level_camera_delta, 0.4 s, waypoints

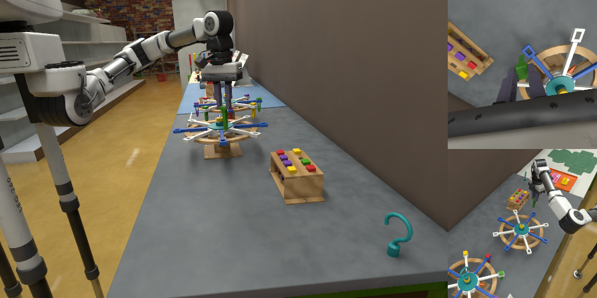R -10 182 834, 1 100 1, -91 1 42, 19. Base. Camera 402, -2 36 93, 100 6 0

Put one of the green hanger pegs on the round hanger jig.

R372530554500533501481 B500500500
